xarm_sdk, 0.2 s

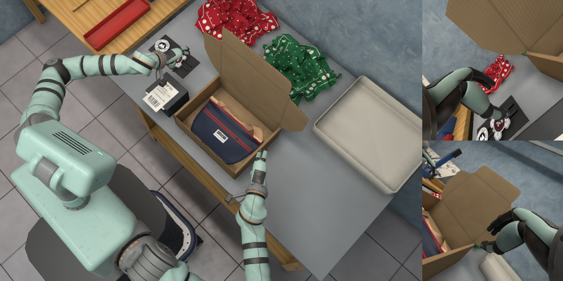R 501 -215 189, 59 34 -73, 64 36 68, 22, tips 12 22 104, 17 57 106, 4 57 105. L 586 248 121, 27 -2 -96, -96 3 -27, 57, tips 12 -4 104, 17 -74 106, 4 -74 105. Base. Camera 164 -379 1367, 22 25 -94, 71 -70 -3
right.set_servo_cartesian([500.7, -215.2, 188.5, 137.1, -0.2, 119.4])
right.set_gripper_position(236)
right.move_thumb(12.4, 21.7, 104.3)
right.move_index(17.4, 56.7, 105.7)
right.move_middle(3.8, 56.7, 105.4)
left.set_servo_cartesian([586.0, 248.3, 121.2, -164.1, -0.4, -92.0])
left.set_gripper_position(599)
left.move_thumb(12.3, -4.4, 104.5)
left.move_index(17.4, -73.6, 105.5)
left.move_middle(3.5, -73.9, 105.4)
base.move(0.0, 0.0, 0.0)

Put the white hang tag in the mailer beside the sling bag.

right.set_servo_cartesian([495.1, -225.5, 190.4, 135.0, 0.1, 120.0])
right.set_gripper_position(240)
right.move_index(17.5, 57.1, 105.7)
left.set_servo_cartesian([590.5, 292.3, 99.8, -165.1, 0.0, -89.5])
left.set_gripper_position(604)
left.move_thumb(12.3, -4.1, 104.5)
left.move_index(17.4, -73.9, 105.5)
left.move_middle(3.6, -74.6, 105.3)
base.move(-0.1, 0.0, 0.0)
